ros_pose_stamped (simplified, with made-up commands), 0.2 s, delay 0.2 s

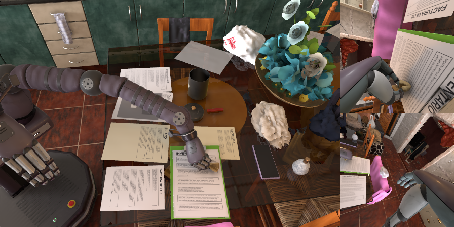R 563 49 416, 0 0 -100, 100 0 0, 114, tips 15 -24 137, 21 109 141, 4 109 141, -13 110 136, -28 111 118. L 841 491 29, 54 30 -79, -52 86 -3, 0, tips 12 -28 139, 15 -43 141, 7 -38 65, -9 -36 58, -23 -35 52. Camera 1023 10 968, -39 51 -77, 79 61 0
right_pose: {position: {x: 0.5628, y: 0.0493, z: 0.4163}, orientation: {x: -0.707, y: -0.707, z: 0.002, w: 0.000}}
right_gripper: {position: 0.1142}
right_thumb: {thumb_x: 0.0151, thumb_y: -0.0244, thumb_z: 0.1374}
right_index: {index_x: 0.0211, index_y: 0.1092, index_z: 0.1406}
right_middle: {middle_x: 0.0039, middle_y: 0.1095, middle_z: 0.1405}
right_ring: {ring_x: -0.0126, ring_y: 0.1100, ring_z: 0.1359}
right_little: {little_x: -0.0281, little_y: 0.1111, little_z: 0.1182}
left_pose: {position: {x: 0.8413, y: 0.4906, z: 0.0287}, orientation: {x: -0.257, y: 0.910, z: 0.076, w: 0.317}}
left_gripper: {position: 0.0000}
left_thumb: {thumb_x: 0.0121, thumb_y: -0.0278, thumb_z: 0.1392}
left_index: {index_x: 0.0153, index_y: -0.0432, index_z: 0.1410}
left_middle: {middle_x: 0.0066, middle_y: -0.0377, middle_z: 0.0654}
left_ring: {ring_x: -0.0091, ring_y: -0.0363, ring_z: 0.0576}
left_little: {little_x: -0.0233, little_y: -0.0352, little_z: 0.0522}

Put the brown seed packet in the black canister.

right_pose: {position: {x: 0.5623, y: 0.0490, z: 0.4166}, orientation: {x: -0.707, y: -0.707, z: 0.001, w: 0.000}}
left_pose: {position: {x: 0.8222, y: 0.4936, z: 0.0855}, orientation: {x: -0.258, y: 0.910, z: 0.075, w: 0.317}}
left_thumb: {thumb_x: 0.0150, thumb_y: -0.0338, thumb_z: 0.1382}
left_index: {index_x: 0.0163, index_y: -0.0352, index_z: 0.1380}
left_middle: {middle_x: 0.0066, middle_y: -0.0367, middle_z: 0.0674}
left_ring: {ring_x: -0.0091, ring_y: -0.0358, ring_z: 0.0591}
left_little: {little_x: -0.0228, little_y: -0.0347, little_z: 0.0524}
